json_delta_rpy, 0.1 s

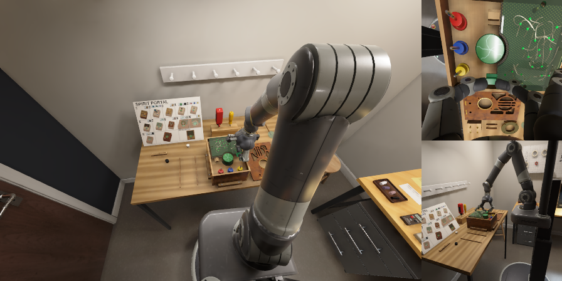R 466 -51 144, 2 9 -100, 100 6 2, 13, tips 0 -20 159, 30 125 157, 0 17 161, -30 124 158. Base. Head -5 50. Camera 17 149 823, 63 -6 -77, -9 -100 0

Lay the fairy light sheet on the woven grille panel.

{"arm": {"grip": 0.00}}
